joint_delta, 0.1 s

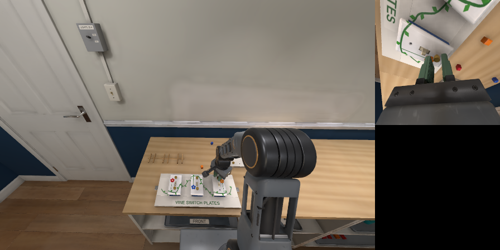R joints 1 19 127 0 33 -130, 413 -4 88, 0 0 -100, 77 64 0, 20. Torso joints 488. Base. Camera 27 167 731, 80 0 -60, 1 -100 0

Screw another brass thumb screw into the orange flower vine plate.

R500500500501500249500 B500500500
